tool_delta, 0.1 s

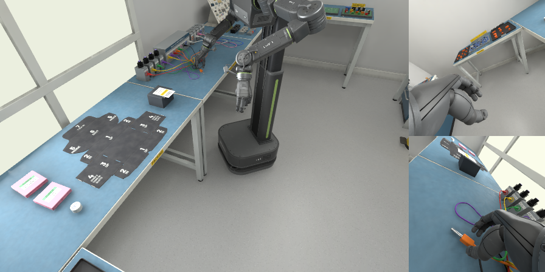R -62 847 1652, 4 100 -8, -89 0 -45, 27, tips 12 20 105, 20 59 106, 5 59 105, -9 34 56, -18 33 50. L 123 646 879, -9 100 0, 1 0 100, 26, tips 13 -20 104, 20 -59 106, 5 -59 105, -8 -34 56, -18 -33 50. Base. Camera 1677, -3 68 73, 100 4 0

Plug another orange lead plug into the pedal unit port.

R500500517500500501500t500500500i500500500m500500500r500500500l501500499 L500500500 B500500500
